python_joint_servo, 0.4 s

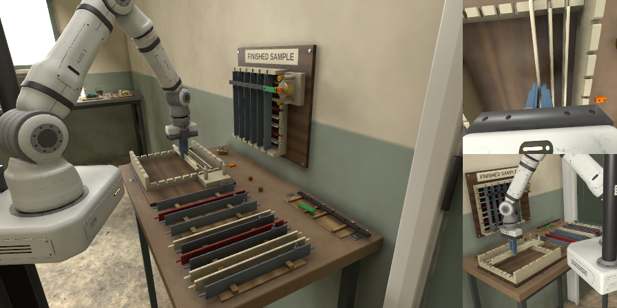R joints -58 35 113 0 32 -59, 322 415 45, 0 0 -100, 90 45 0, 4. Torso joints 518. Base. Camera 493 -622 423, 1 94 -34, 100 -2 -3
arm.servo_j([-1.007, 0.614, 1.967, 0.003, 0.560, -1.029])
arm.gripper.move(0.004)
torso.move(0.518)
base.move(0.000, 0.000, 0.000)

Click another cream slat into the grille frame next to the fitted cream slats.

arm.servo_j([-1.006, 0.623, 1.970, 0.003, 0.549, -1.028])
arm.gripper.move(0.000)
